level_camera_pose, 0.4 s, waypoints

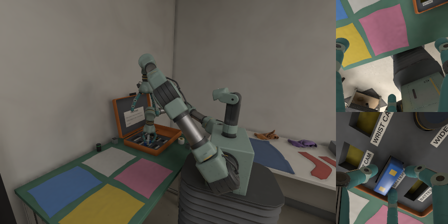R -130 561 1071, -7 100 4, 87 8 -49, 50, tips 0 -35 147, 27 17 146, -27 17 146. L -102 226 814, 0 100 0, 32 0 95, 142, tips 0 82 147, 71 -41 147, -71 -41 147. Base. Camera 622, 1 28 96, 100 -4 0
R467640518493600504587508451050t500500500i500500500m500500500 L474556453500600500532500595142t500500500i500500500m500500500 B500500500

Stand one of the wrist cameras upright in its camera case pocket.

R467638518493600504587508451057t500499500i505501500m496501500
